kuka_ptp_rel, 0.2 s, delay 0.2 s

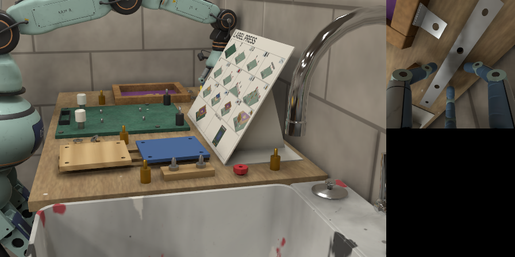R joints -9 62 39 -1 75 6, 651 112 29, -6 0 -100, 100 7 -6, 58, tips 0 -37 147, 32 18 147, -32 18 146. Torso joints 268. Base. Camera 239 -1384 391, 20 93 -30, 98 -21 1

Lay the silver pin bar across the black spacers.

PTP_REL {A1 0.01, A2 0.61, A3 -0.67, A4 0.00, A5 0.09, A6 -0.02}
GRIP(57.8)
